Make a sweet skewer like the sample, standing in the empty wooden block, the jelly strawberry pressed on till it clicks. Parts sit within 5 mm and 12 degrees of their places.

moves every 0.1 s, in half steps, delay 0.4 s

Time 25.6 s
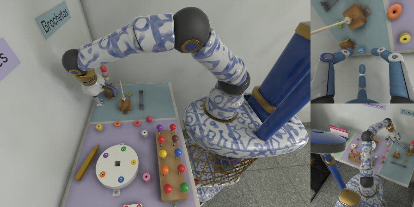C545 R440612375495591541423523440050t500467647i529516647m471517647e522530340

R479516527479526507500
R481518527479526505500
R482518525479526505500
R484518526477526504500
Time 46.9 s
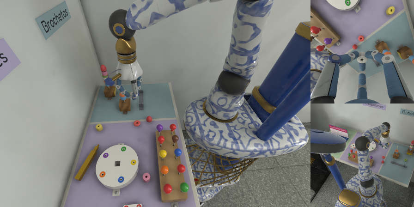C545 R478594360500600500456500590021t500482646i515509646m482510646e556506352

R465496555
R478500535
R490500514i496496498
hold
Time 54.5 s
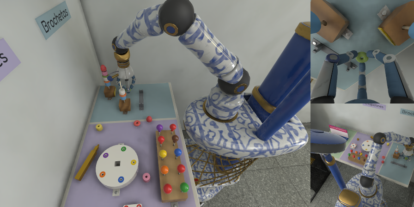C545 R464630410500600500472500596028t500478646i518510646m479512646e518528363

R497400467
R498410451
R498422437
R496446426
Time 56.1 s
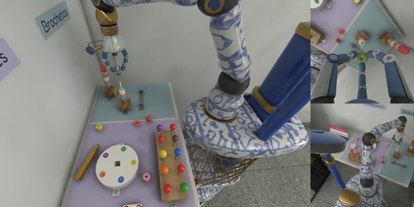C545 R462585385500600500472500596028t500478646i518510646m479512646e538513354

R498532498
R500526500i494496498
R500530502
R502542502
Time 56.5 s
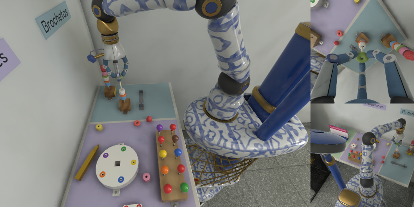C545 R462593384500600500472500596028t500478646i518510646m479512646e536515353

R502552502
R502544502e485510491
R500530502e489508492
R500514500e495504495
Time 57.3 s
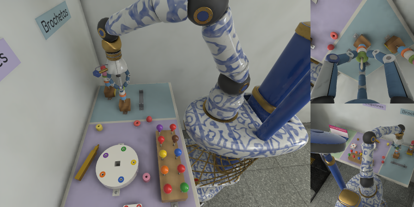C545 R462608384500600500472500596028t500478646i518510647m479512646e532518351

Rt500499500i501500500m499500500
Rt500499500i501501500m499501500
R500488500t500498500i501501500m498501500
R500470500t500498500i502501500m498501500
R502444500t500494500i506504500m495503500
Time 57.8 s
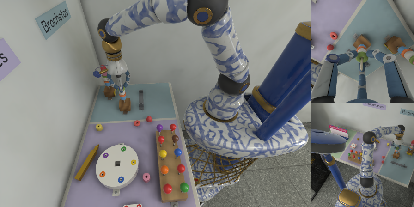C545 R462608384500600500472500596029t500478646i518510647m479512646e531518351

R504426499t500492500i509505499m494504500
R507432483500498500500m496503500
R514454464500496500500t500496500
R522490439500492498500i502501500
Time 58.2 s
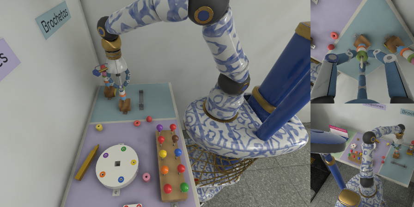C545 R462605384500600500472500596033t500476646i520511647m477513646e532517351

R529518420500490498500
R532536406500490500500
R535540400498490500500
R537542399498488500500
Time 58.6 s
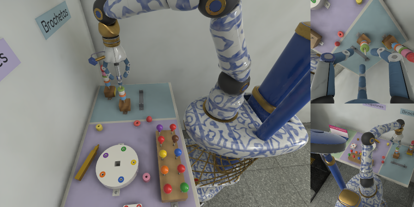C545 R463592380499600500470500595049t500468646i528516646m472516646e538513351

R537542399500488500500e529496470
R537542399500490500500
R537540399498490500500
R537540401498488498500
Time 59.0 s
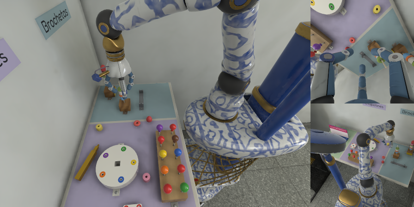C545 R470598362500600500463500593050t500467646i529516646m472517646e546510347

R537540401500488498500
R535542398500488500500
R537542399498488502500
R537540399498490500500
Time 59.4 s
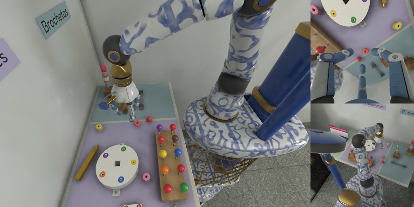C545 R478607340499600500456499590050t500467646i529516646m472517646e552510341

R537540401498490500500
R534538406498490500500
R530534416498490500500e509524457
R522524439500492500500
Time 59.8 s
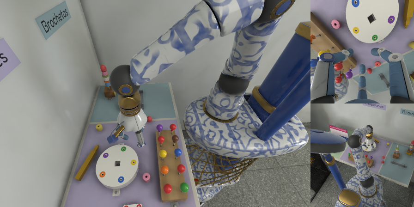C545 R485616319500600501448499586050t500467646i529516646m472517646e554512334

R514516462
R505506485498498500500
hold
R500498500
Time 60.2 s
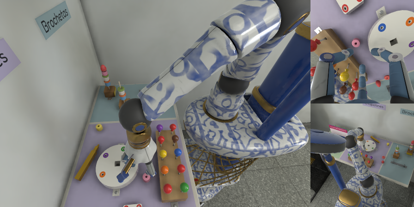C545 R492624299500600500442500582050t500467646i529516646m472517646e556516324

hold
hold
R500500500
R500506502t500504500i496498500m504497500
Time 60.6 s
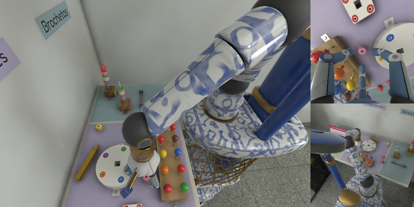C545 R494626294500600500440500580050t500467646i529516646m472517646e556518322

R499514504
R501528506t500504500
R501542506t500504500i496498500m504498500
R499546504t500504500i496498500m504498500
R500536502t500504500m504498500
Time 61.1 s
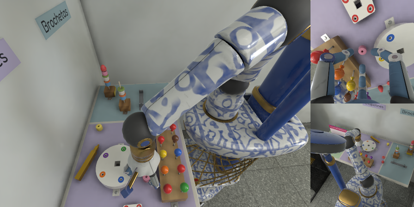C545 R494627294500600500440500580046t500469646i527515646m474515646e556518322

R502522502t500504500i496498500m504498500
Rt500504500i496498500m504498500
Rt500504500m504498500
Rt500504500i496499500m504498500
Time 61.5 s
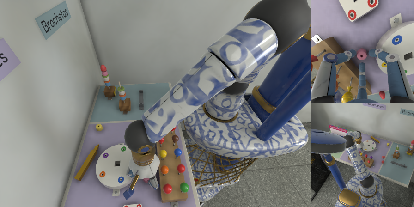C545 R494636295500600500440500580035t500474646i523513646m478513646e554521319

Rt500504500i496498500m504497500
Rt500501500i499500500m502499499
Rt500504498i495497497m506496497
Rt500505497i494496496m507496496
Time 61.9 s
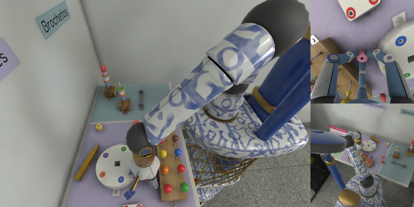C545 R494637296500600500440500580026t500479646i519510646m482510647e553522318

R500492500
R500480500t500504498i495497498
R500456500t500502499i497499499m503498498
R500428500
R497406508m503498499
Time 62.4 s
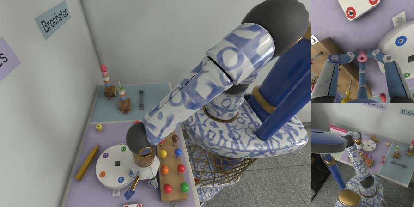C545 R494637296500600500440500580023t500480646i517510646m484510646e553522318

R495394517t500503499i496498499m504498499
R488394535i495497498m505497498
R481404554t500504499m506497498
R474418573
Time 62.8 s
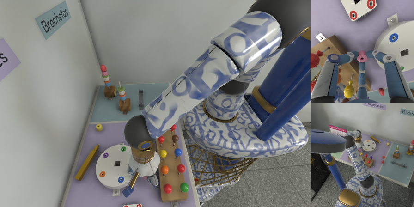C545 R494629295500600500440500580023t500480646i517510646m484509646e556518322

R470436586
R466452598e498486536
R463464603
R463472603
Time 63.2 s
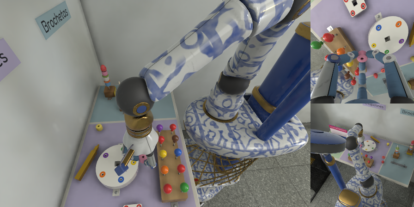C545 R492607302500600500440500580022t500481646i517509646m484509646e560511333

R461474605t500503499i496498498m504498498
R462474605t500502499i497498499m503498498
R462474605
R462474605i496498499
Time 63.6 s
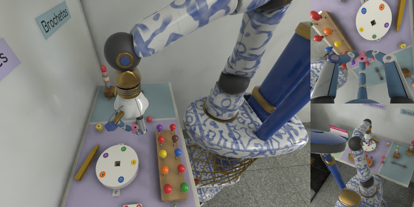C545 R485596322500600499440501580022t500481646i517509646m484509646e560507342

R461474605i497499499
R460476607
R462480607502500502500
R463486603
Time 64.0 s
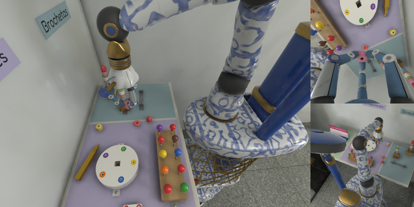C545 R477590344500600499440501580022t500481646i518509646m484509646e556507348

R466492598
R473496579t500503499i496498498e456520511
R481498554
R490500527
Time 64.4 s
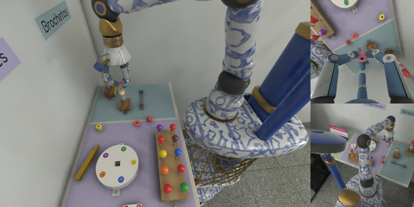C545 R469585367500600499440501580022t500481646i517509646m484509646e548509351

R496500512
hold
hold
hold
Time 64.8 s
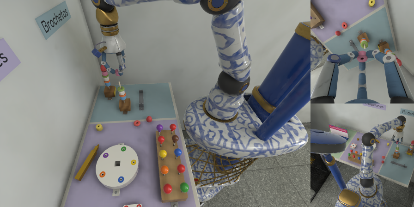C545 R463584383500600499440500580022t500481646i517509646m484509646e539513354

hold
R498510498
R497524495
R495536495
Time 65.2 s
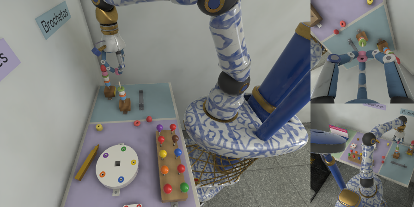C545 R462584385500600500440500580022t500481646i517509646m484509646e538513354

R493542495
R495538495
R500530498i497498499m503499499
R504532503
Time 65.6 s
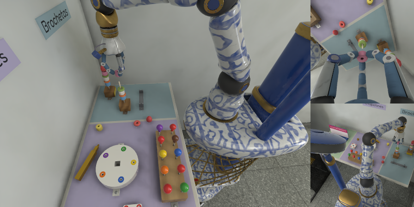C545 R462587384500600500440500580022t500481646i517509646m484509646e537513354

R505542505
R506542503
R506532501
R504516501
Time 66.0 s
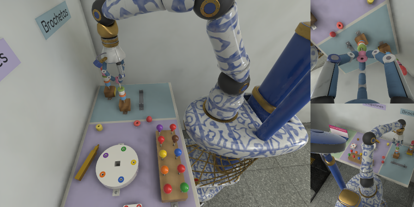C545 R461595384500600500440500580022t500481646i517509646m484509646e535515353

hold
hold
hold
R500500500t500501499i498499499m501499499
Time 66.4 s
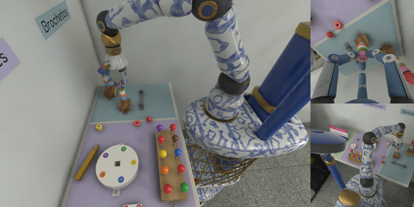C545 R463603384500600500440500580022t500481646i517509646m484510646e534516352

R500502500t500501500i499500500m501500500
Rt500499500i501501500m499500500
R500498502t500498500i502501500m499501500
R500486502t500497500i502501500m498501500
R502470500t500497500i503501500m497502500
R507452497t500492500i507504500m492505500
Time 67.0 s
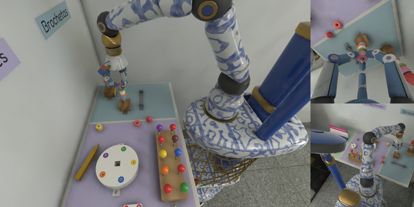C545 R463603384500600500440500580023t500480646i518510646m484510646e534516352

R514442490500502500500t500489500i509505500m490506500
R530462479500508500500i507505500
R548494467500512500500m495502500
R568524456500516498500
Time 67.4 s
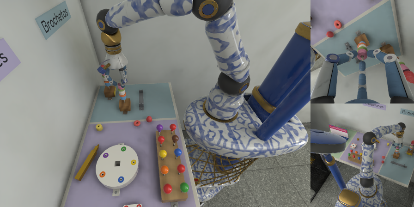C545 R463600384500600500440500580028t500477646i520511646m482511646e535515353

R579542448500520498500e568472495
R584554443498520498500e569476501
R582560445498520498500i501500500e559480510
R571572453500520498500
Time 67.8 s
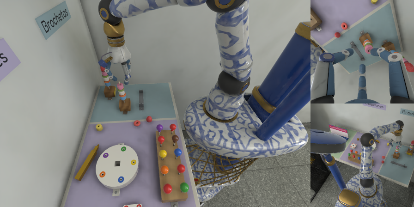C545 R468593380499600500444499583049t500467646i528516646m472517646e543510353

R557586461500520500500
R539594472500518500500
R523588483498514500500
R511568494498510500500
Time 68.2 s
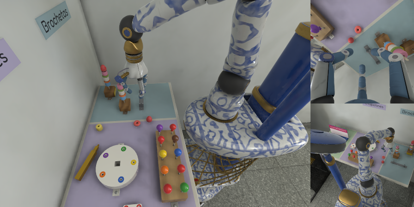C545 R486604369500600500457500590050t500467646i529517646m471516646e557505354

R502542498500506500500
R500518500
hold
hold
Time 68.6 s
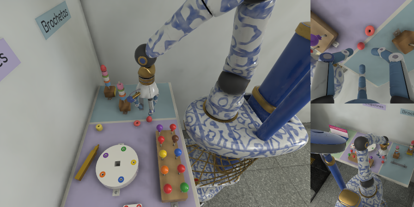C545 R495623363500600500469500595051t500467646i529516646m471516646e555507349

hold
R500500500
R500502500t500502500i498499500m502499500
R500510500t500504500i496498500m504498500
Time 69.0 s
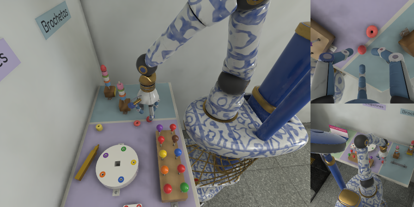C545 R495628363500600500472500596051t500467646i529516646m471516646e551508347

R500520502
R500536502t500504500i496498500m504498500
R500546502t500504500i496498500m504498500
R502540500t500504500i496498500
R502528500t500504500i496498500m504498500
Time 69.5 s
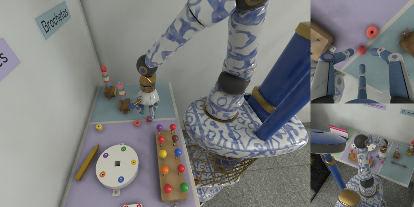C545 R495630363500600500471500596045t500469646i527515646m474515646e551509346

R500514500t500504500i496498500m503498500
Rt500504500i496498500m504498500
Rt500504500i496498500m504498500
Rt500504500i496498500m504498500
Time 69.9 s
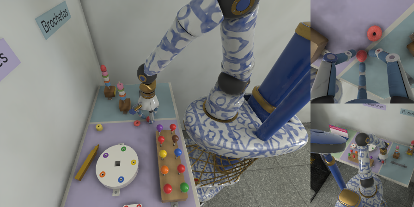C545 R495638363500600500471500596036t500474646i523513646m478513646e544512344

R500500500t500504500i496498500m504498500
Rt500501500i498498499m502499499
Rt500504498i494496497m506496497
Ri493496496
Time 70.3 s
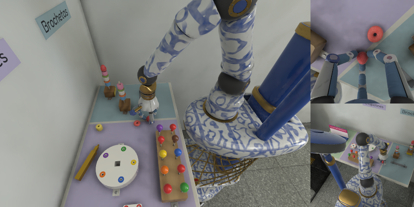C545 R495639363500600500471500596026t500479646i518511647m482511647e543513344

hold
R500498500i495497497
R500486500i495497498
R500468500t500504498
R498440502
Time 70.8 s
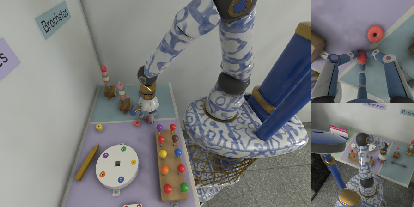C545 R495639363500600500471500596024t500480646i517510646m483510646e543513344

R493416507
R484400512
R477392517
R470392521e536484528
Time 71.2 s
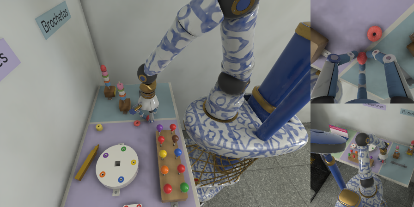C545 R495636363500600500471500596023t500480646i517510646m483510646e545511345

R465392527e519492519
R457396529
R450402534
R438416543
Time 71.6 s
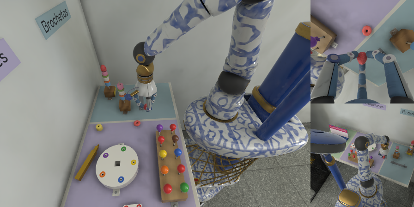C545 R492616365499600500471500596023t500480646i516510646m483510646e557505352

R425434549
R418458553
R421482552
R439494541
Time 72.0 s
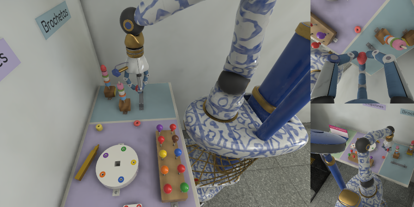C545 R483594371500600500471500596023t500480646i516510646m483510646e559505355

R461500526
R484500514
hold
hold
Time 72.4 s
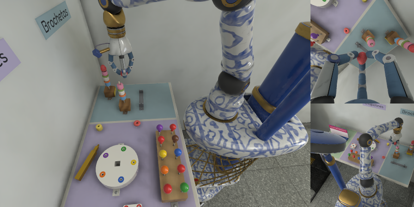C545 R468585381500600500471500596023t500480646i516510646m483509646e543511351

hold
R498510498
R496522497
R494538497
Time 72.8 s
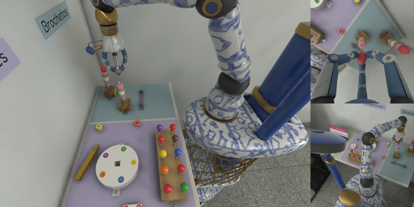C545 R462585385500600500471500596023t500480646i516510646m483509646e537514352

R492546499
R494540497i496497498m506498497
R496528497
R500518500
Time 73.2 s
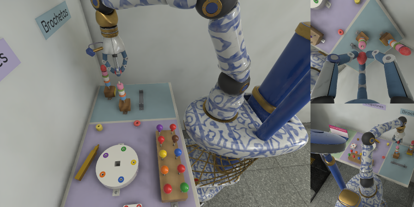C545 R462587384500600500471500596023t500480646i516510646m483509646e536515352

R502516500
R506514503
R508512503
R508510503
